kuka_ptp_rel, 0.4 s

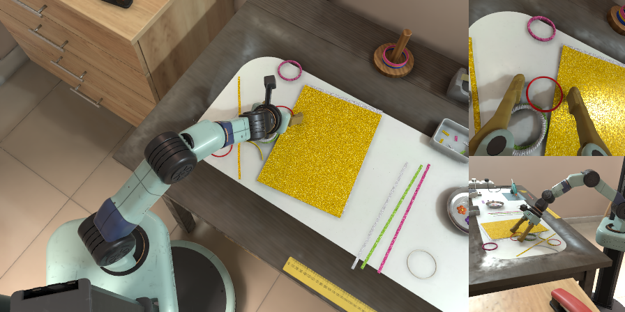R joints 63 45 81 -136 -20 -65, 331 -415 23, 49 -43 -76, -60 -80 7, 76. Torso joints 543. Camera -171 -233 954, 40 -4 -92, -18 -98 -3

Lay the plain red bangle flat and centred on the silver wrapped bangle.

PTP_REL {A1 0.04, A2 0.44, A3 -0.11, A4 0.81, A5 0.18, A6 -0.80}
